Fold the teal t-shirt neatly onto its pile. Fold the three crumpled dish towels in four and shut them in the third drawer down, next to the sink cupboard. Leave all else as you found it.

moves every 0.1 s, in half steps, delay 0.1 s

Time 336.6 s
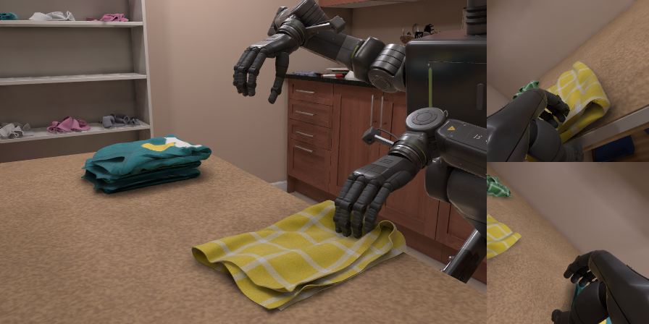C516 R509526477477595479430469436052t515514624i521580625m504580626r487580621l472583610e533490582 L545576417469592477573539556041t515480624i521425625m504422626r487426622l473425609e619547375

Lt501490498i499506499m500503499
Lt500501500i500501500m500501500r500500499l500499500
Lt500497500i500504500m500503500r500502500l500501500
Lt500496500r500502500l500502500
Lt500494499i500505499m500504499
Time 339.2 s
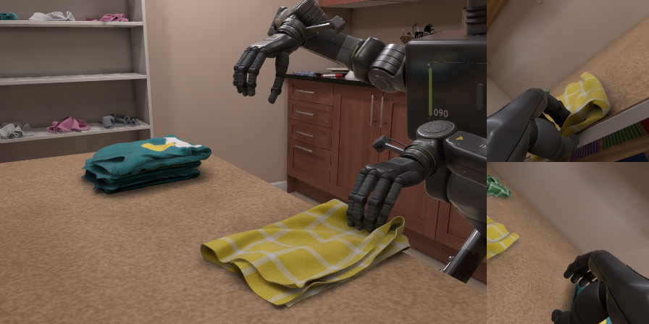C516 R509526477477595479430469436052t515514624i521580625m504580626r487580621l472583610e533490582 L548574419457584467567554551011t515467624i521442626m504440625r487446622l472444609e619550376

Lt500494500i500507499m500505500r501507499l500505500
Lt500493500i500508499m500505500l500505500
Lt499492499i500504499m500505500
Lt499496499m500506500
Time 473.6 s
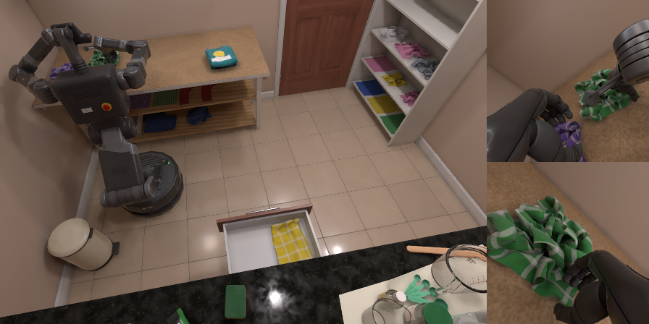C553 R248752677500600502473498596034t515522624i521572625m504572625r487572622l472575610e333706632 L222708637495598520524521405042t515482624i521426625m504425625r488424622l472423609e170705573

R504510501
R502510499
R502510499
R502506499
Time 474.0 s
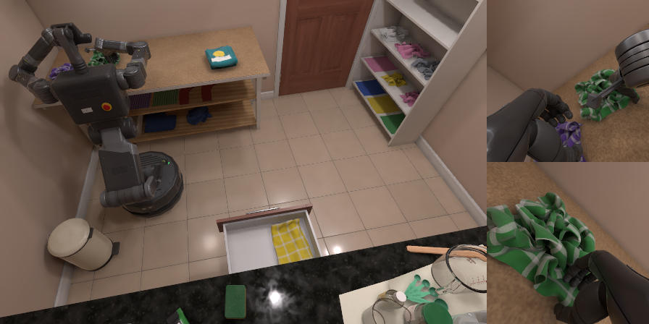C553 R249754678500600502473498596034t515522624i521571625m504572625r487572622l472575610e333708632 L223708637495598520523521405042t515482624i521426625m504425625r488424622l472423609e170705573

hold
Ri501501500
hold
Rt500502500i500499500m500497500r500497500l500498500
Rt500504499m500499500r500494500l500494500
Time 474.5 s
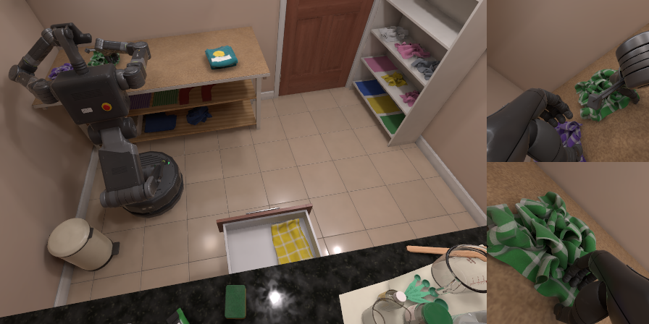C553 R248755678500600503473497596034t515522624i521571625m504572625r487572622l472575610e333708632 L223708637495598520523521405042t515482624i521426625m504425625r488424622l472423609e170705573

R503502497t500509499i500497500m500498500
R503502495t501514497i500494499m500498499
Rt501513497m500497499r500498500l500498500
Rt501512497i500494499m500495499r500498500l500497500
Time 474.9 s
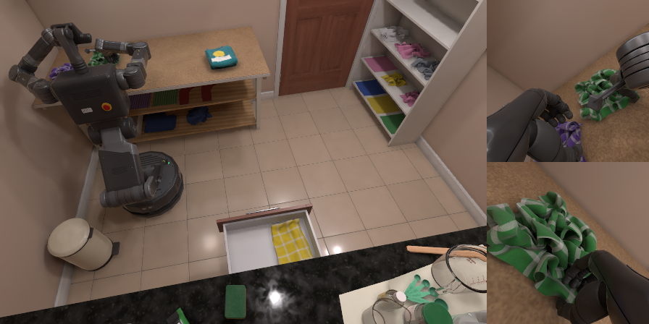C553 R248756677500600502473498596020t516532623i521566624m504569625r487566622l472569610e333708632 L223708637495598520523521405042t515482624i521426625m504425625r488424622l472423609e170705573

R503500495t500508498i500495499r500498500
R504500494t500506499i500495499m500496500r500497500l500497500
Rt500504499i500496499m500497500r500497500l500497500
R503498497t500503500i500496500m500496500r500497500l500497500
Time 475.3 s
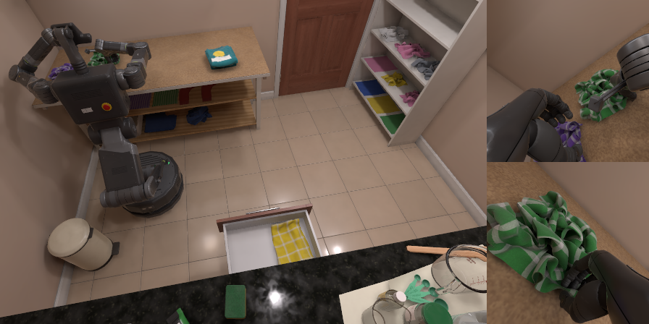C553 R249756677500600503473497596005t516542620i521560623m504565624r487563622l472565610e333708632 L223708637495598520523521405042t515482624i521426625m504425625r488424622l472423609e170705573

R503498495t500503500r500497500l500497500
Rt500504499i500497499m500497499r500497500
R503500497t500505499i500495499m500496500r500497500l500497500
R503500497
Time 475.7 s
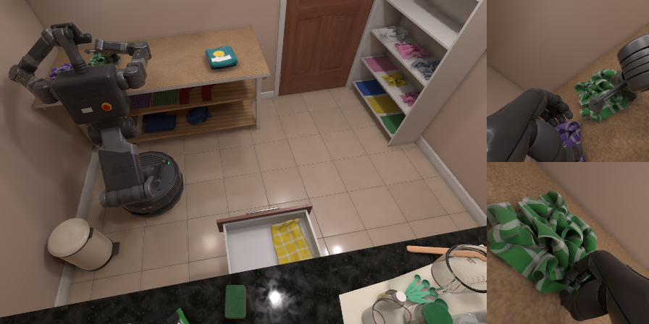C553 R249756676500600503473497596002t516544621i521559624m504561624r487560622l472562610e333708632 L223708637495598520523521405042t515482624i521426625m504425625r488424622l472423609e170705573

Rt500505498m500497500r500498500l500498500
R503500497t500506497i499494498m500496499r500498500l500498500
R503500497i499493498r500498500l500498500
hold
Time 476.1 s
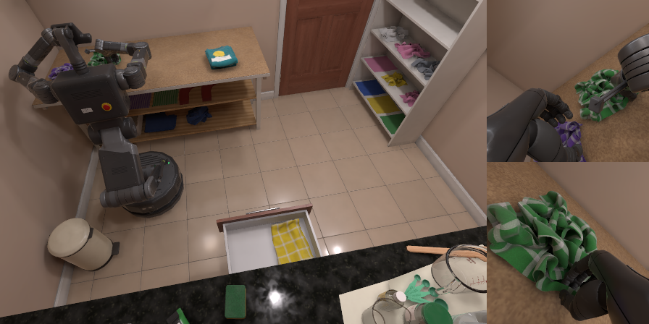C553 R249756676500600503473497596001t516543621i521559624m504559624r487557622l472559610e333708632 L223708637495598520523521405042t515482624i521426625m504425625r488424622l472423609e170705573

Rt500507498
hold
Rr500499500l500499500
Rt501508497i500493498m500497499
Rr500499500
R504498499 L504498499
R511484494503500501500i500492498r500499500l500499500 L507500502
R518468490504498501500 L512502504498502501500
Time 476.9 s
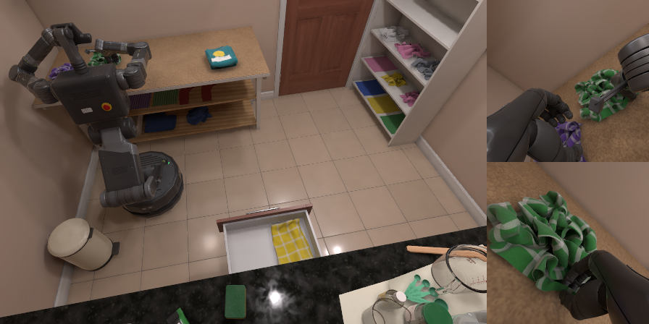C553 R249755676500600503473497596000t516543622i521558625m504558624r487555622l472557610e334708632 L223708637495598520523521405042t515482624i521426625m504425625r488424622l472423609e170705573

R524462490505498503500e529478505 L515502508
R528466489505498503500t500509497m501496499 L513502508500502500500
R534476489504498501500 L511504509499502498500
R539484489502498499500i499492497r500499500 L509506508497504499500t500499500i500499500
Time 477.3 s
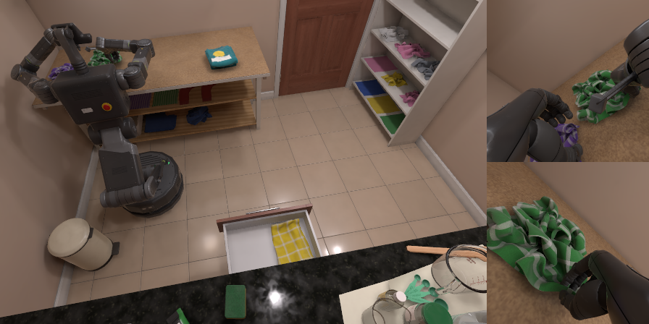C553 R253749674498600506472493596000t516543622i521558625m504558624r487554622l472556610e340705633 L225709639495598519522520405042t515482624i521426625m504425625r488424622l472423609e171706575

R547486491503498501500t500510496l500499500 L509508510
R556488492503496501500 L509508510498502501500t500500501r500501500
R567490493 L510508511t500496500i500502500m501501500
R573492491500498500500 L508510512500502500500t500499500i500501500l500501500
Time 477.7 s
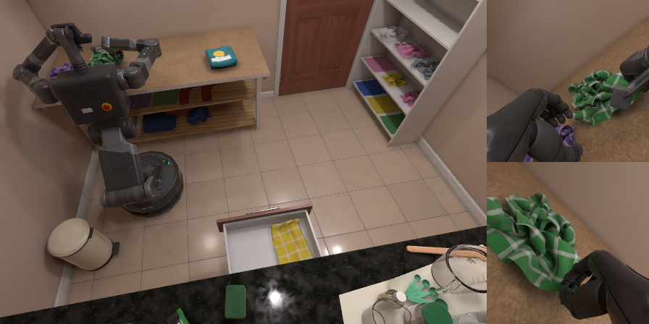C553 R265746672498600509470491595000t516543622i520558625m505558625r487553622l472555610e351704632 L227711641496598517520518404041t515481624i521425625m504425625r488425622l472423609e173707576

R573494493503498501500e573496486 L508514512498504501500t500496499i500501500
R571496493503498501500e572494482 L506514511t500501500i500499500
R570496494500498500500 L506514513497502499500i500500501
R570498494500496500500 L504516513i500499500r500501500
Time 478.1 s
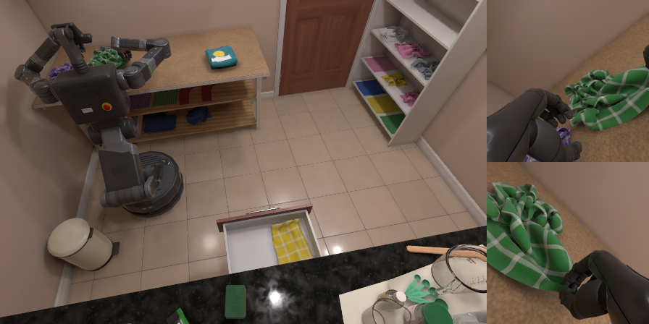C553 R281745671497599510468489594000t516543622i520558625m505558625r487553622l472555610e367704629 L228715644496599516518517403038t515479624i521426625m504426625r488425622l472424609e174708577

R566498495 L504516511500502500500i500501500m500501500
R561498494 L503516509500504500500
R556498496497498499500 L501516510
R549498496 L499514511498502501500
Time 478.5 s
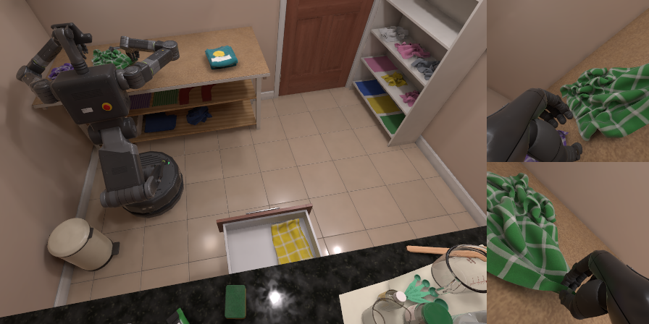C553 R295745670496599510467489594000t516543622i520558625m505558625r487553622l472555610e381704624 L229719647497599515516516403038t515480624i521426625m504426625r488426622l472424609e174710578

R547498497500498500500 L501512508
R546498498e538494475 L501512508
R541498497e533492479 L498512507499502498500
R537496496 L497512505
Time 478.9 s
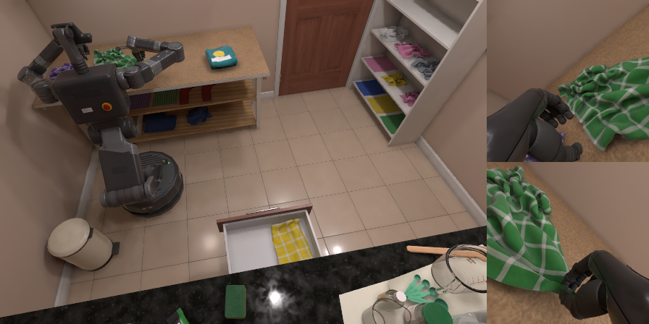C553 R305745670497599510465489593000t516543622i520558625m505558625r487553622l472555610e390704618 L229722650497599514515515402038t515480624i521426625m504426625r488426622l472424609e175712578

R522498497
R506496500500498500500 L500498500
hold
R499498498 L499498498
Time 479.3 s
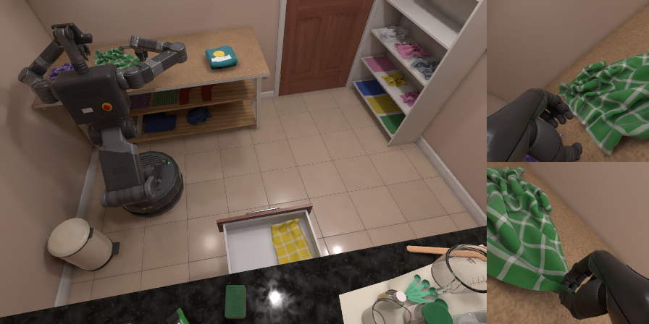C553 R309745670496599510465490593000t516543622i520558625m505558625r487553622l472555610e394703615 L229723650498599514515514402038t515480624i521426625m504426625r488426622l472424609e175713578

hold
hold
hold
R497498497
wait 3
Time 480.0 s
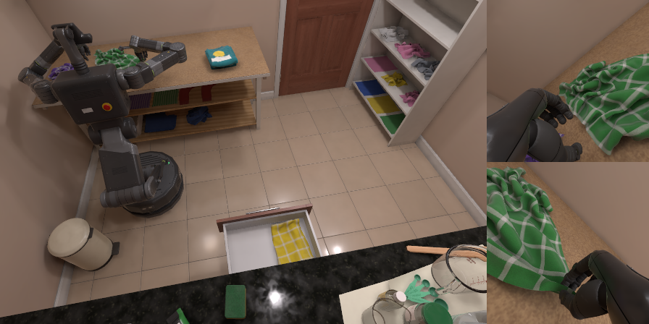C553 R309745670496599510465490593000t516543622i520558625m505558625r487553622l472555610e394704616 L229723651498599514515514402038t515480624i521426625m504426625r488426622l472424609e175713578

hold
R497498499 L505524503493496498500t500498500i500501500r500501500l500501500
R494498500 L511552507484490497500t500494500i500503500m500502500l500502500
R491500503 L511562509482488497500t500498500i500501500m499500500r500501500
R491500503 L511562509484490497500t500494499i500504500m500503500r500501500e520516515
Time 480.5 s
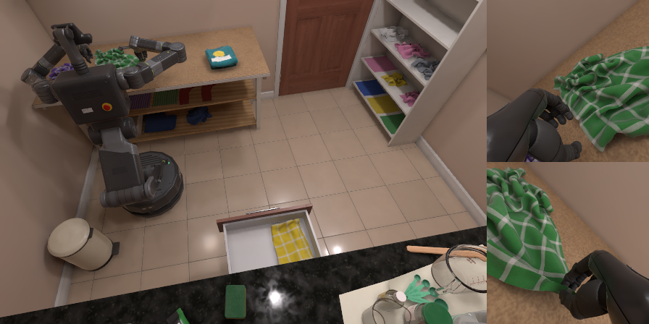C553 R308745670496599510465490593000t516543622i520558625m505558625r487553622l472555610e394704616 L230731651499600506519506402033t515476624i521428625m504427625r488427622l472425609e177715580

R488500502 L509562510484490497500t500502500i500501500m500501500
R485500501 L509562510482490497500
R486502503 L507562508482490496500i500499500
R488502502 L503558509484492495500i500499500
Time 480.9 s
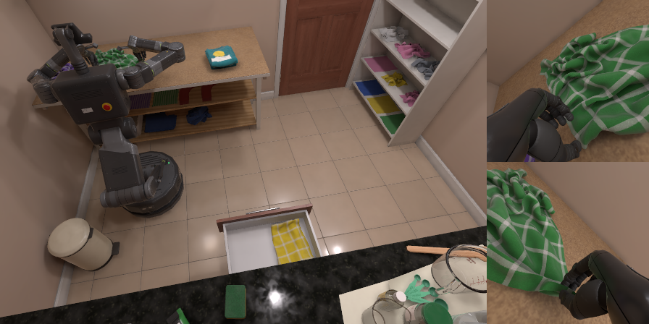C553 R305746671496599510465490593000t516543622i520558625m505558625r487553622l472555610e391704618 L233745653501600493527493404033t515477624i521429625m504429625r488428622l472425609e181720583

R488500502 L502542506491496497500
R488500502 L500524500497498499500
R489500499 L499514498
R491498499 L499512498
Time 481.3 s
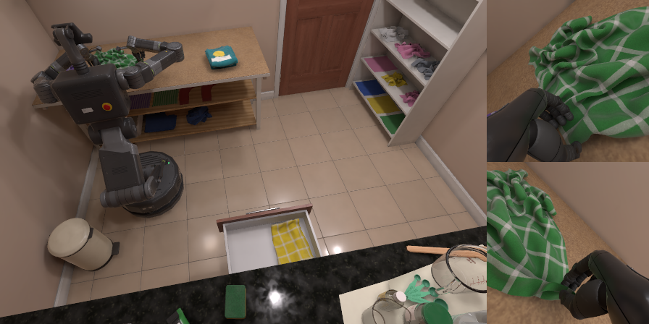C553 R303747672496599510465490593000t516543622i520558625m505558625r487553622l472555610e389704619 L233754654504599487530486406034t515478624i521429625m504429625r488428622l472425609e184724584

R496498499 L496508508
L495504516
L492504521
L493502523i500495501
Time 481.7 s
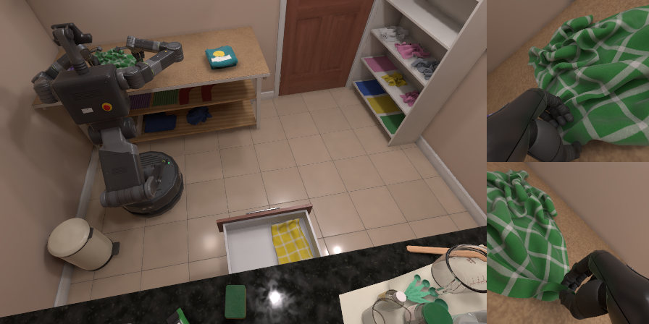C553 R302747672496599510465490593000t516543622i520558625m505558625r487553622l472555610e388705620 L232755656504599487530487405032t515478624i521432624m504430625r488428622l472425609e184724584

L493502523m500497501
L490502522i500493501
L490502522i500493501
L493502523i500493502m499496502
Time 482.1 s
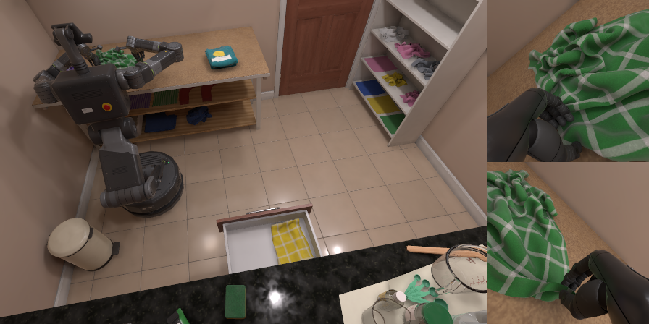C553 R302747672496599510465490593000t516543622i520558625m505558625r487553622l472555610e388705620 L231755662504599487530487405032t515478624i521431625m504430625r488428622l472425609e186723586

L492502521i500493502
L490502522
L491504524i500493501
L492502521e509490510
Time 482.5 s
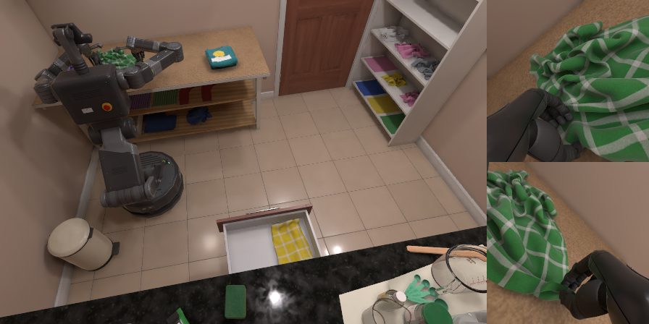C553 R302747672496599510465490593000t516543622i520558625m505558625r487553622l472555610e388705620 L229754667504599487530487405034t515478624i521429626m503429626r488428622l472425609e189722588

L495488510505500503500i501493501m500497501
L497474499512500504500
L500460487516500505500i500500499m501500499
L503454478516500503500i500505499m501502499
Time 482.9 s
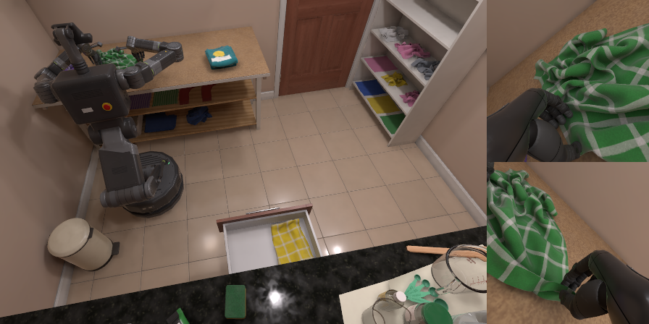C553 R302747672496599510465490593000t516543622i520558625m505558625r487553622l472555610e388705620 L229752670502600491530491405038t515478624i521423627m503426626r488428622l472425609e189721588

L506454468514500504500
L507458464512500504500i500503500
L507474477507500502500
L501490491
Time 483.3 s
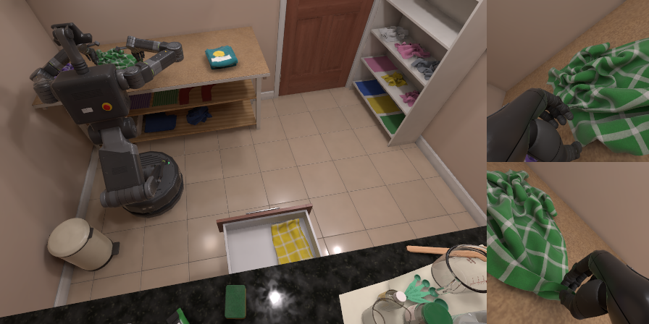C553 R302747672496599510465490593000t516543622i520558625m505558625r487553622l472555610e388705620 L230742664499600503530503405035t515478624i521428626m504428625r488428622l472425609e184719585

L499498498500500500500
hold
L501500497
L501510496
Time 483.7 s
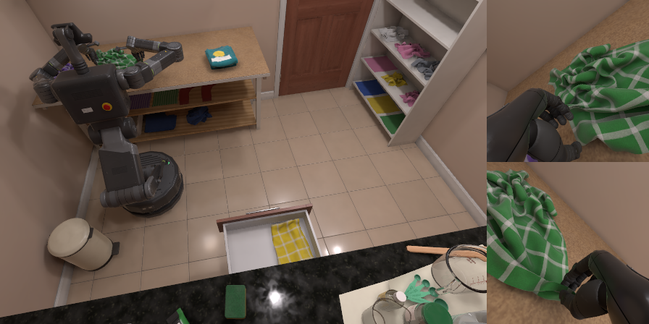C553 R302747672496599510465490593000t516543622i520558625m505558625r487553622l472555610e388705620 L230742664499600504530504405035t515478624i521428626m504428625r488428622l472425609e184719585

L499520496500502500500
L497528499500504500500
L497534499
L499536496500502500500e495512491
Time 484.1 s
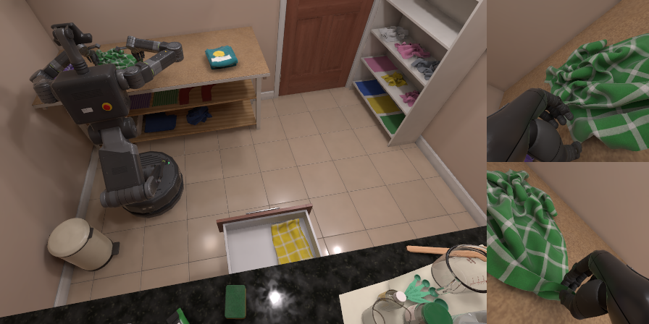C553 R302747672496599510465490593000t516543622i520558625m505558625r487553622l472555610e388705620 L230747664499600503528503404035t515478624i521428626m504428625r488428622l472425609e183721584

L499534496500502500500
L499530496
L499526496500502500500
L499512498
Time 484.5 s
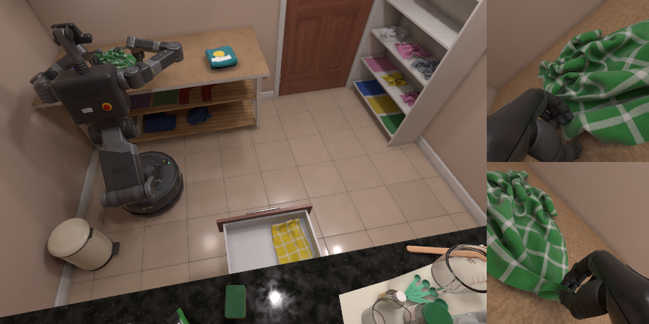C553 R302747672496599510465490593000t516543622i520558625m505558625r487553622l472555610e388705620 L230755663499600503527503404035t515478624i521428626m504428625r488428622l472425609e183724582

hold
hold
Lt500498501i500503500m500503500r500503500l500503500
Lt500498500i500502500m500501500r500507500l500507500
L497504499t501492499i500505499m500503499
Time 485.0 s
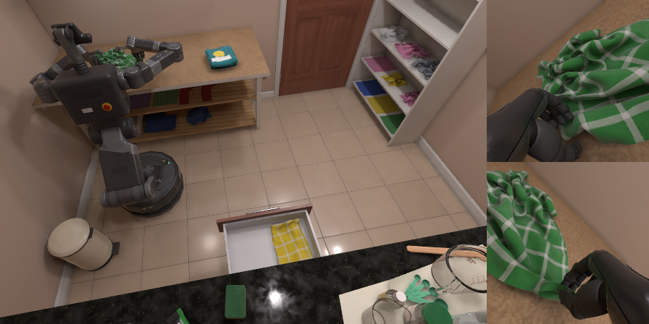C553 R302747672496599510465490593000t516543622i520558625m505558625r487553622l472555610e388705620 L230755663499600503527504404034t515478624i521429626m504429625r488428622l472426609e183725582

Lt501485497i500508498m500504499r500505500l501505500
hold
Lt499503501i500497501m500499501r500496500l500496500
Li500494502
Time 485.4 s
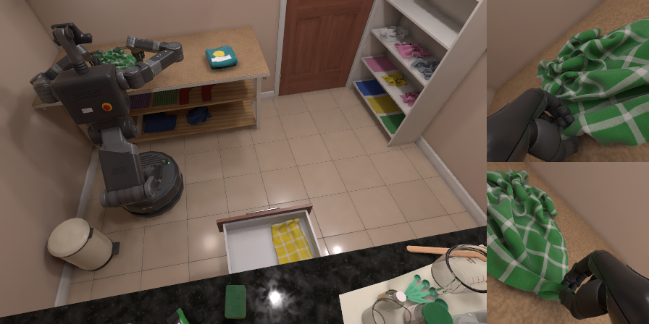C553 R302747672496599510465490593000t516543622i520558625m505558625r487553622l472555610e388705620 L229755663499600503527503404017t516466622i521436624m504433625r488435622l473433609e183725582

Li500493502m499497501
Lt500503501i500497501m499499500r500502500l500502500
L499504498t500502501i500499500m500502500r500502500l500502500
Lt500499501i500503500m500503500r500503500l500502500
Lt500498500i500502500m500501500r500505500l500505500
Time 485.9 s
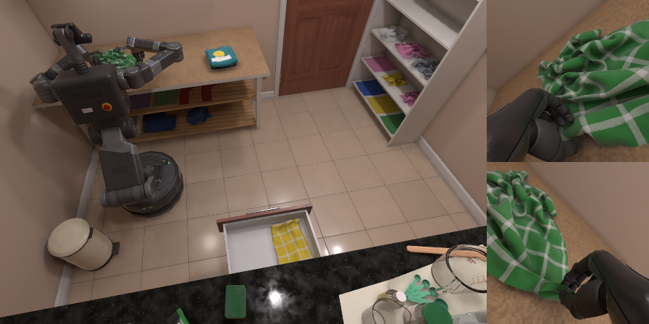C553 R302747672496599510465490593000t516543622i520558625m505558625r487553622l472555610e388705620 L229755663499600504527504404025t515472624i521432626m504431625r488433622l472431609e182725582

Lt501492498i500505499m500502499r500505500l500506500
Lt501486496i500508498m500503499r500504500l500505500
L500504500t501489497i500506498
Lt501489496i499507498m500503499
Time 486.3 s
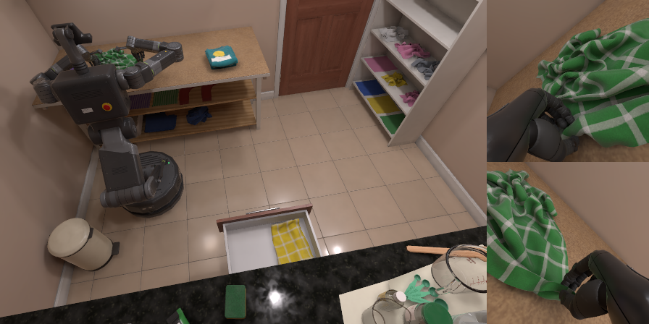C553 R302747672496599510465490593000t516543622i520558625m505558625r487553622l472555610e388705620 L229755664499600503527504404014t516465623i521437625m504435625r488438622l472436609e183725582

Lt501492497m500503499r500502500l500501500
Li500505499
L499500498t500496499l500501500
Lt500496499m500502500r500501500l500502500
